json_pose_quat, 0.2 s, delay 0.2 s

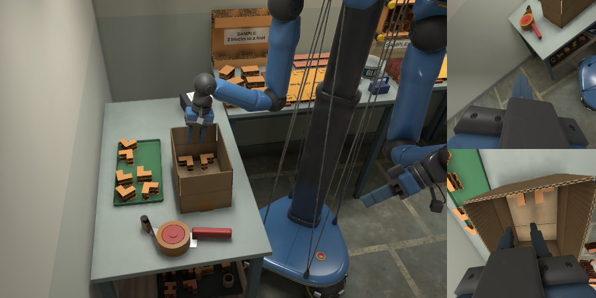R 334 -413 186, 14 -11 -98, -58 79 -18, 34. L 506 188 337, 36 -67 -65, -85 5 -52, 0. Base. Camera 1234 98 1048, -69 -30 -66, -43 90 3
{"right": {"position": [0.334, -0.413, 0.186], "rotation": [0.049, -0.312, 0.946, -0.077], "gripper": 0.034}, "left": {"position": [0.506, 0.188, 0.337], "rotation": [0.068, 0.551, -0.722, 0.413], "gripper": 0.000}, "base": [0.000, 0.000, 0.000]}

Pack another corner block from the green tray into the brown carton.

{"right": {"position": [0.391, -0.443, 0.248], "rotation": [0.102, -0.288, 0.941, -0.149], "gripper": 0.045}}
